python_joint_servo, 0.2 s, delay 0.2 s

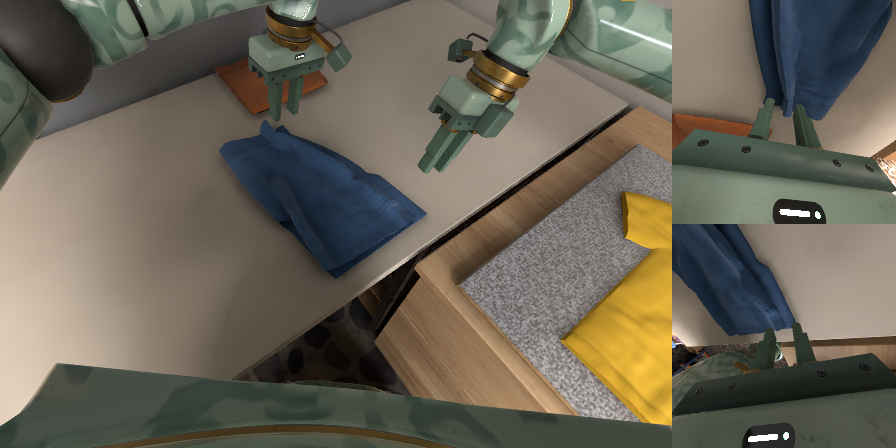R joints 93 37 -83 93 -105 103 -9, 487 -118 208, -25 31 -91, 47 -78 -40, 24. L joints 101 14 -92 63 129 -124 -40, 593 136 204, -7 21 -98, -74 65 19, 28. Torso joints 262. Base. Head 5 60. Camera 165 6 559, 50 4 -87, 9 -100 0
right.servo_j([1.632, 0.639, -1.455, 1.621, -1.839, 1.803, -0.153])
right.gripper.move(0.024)
left.servo_j([1.758, 0.250, -1.613, 1.106, 2.257, -2.161, -0.701])
left.gripper.move(0.028)
torso.move(0.262)
base.move(0.000, 0.000, 0.000)
head.move(0.089, 1.049)

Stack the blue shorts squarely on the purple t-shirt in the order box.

right.servo_j([1.681, 0.623, -1.475, 1.625, -1.875, 1.838, -0.116])
left.servo_j([1.772, 0.282, -1.595, 1.157, 2.263, -2.135, -0.670])
head.move(0.090, 1.049)
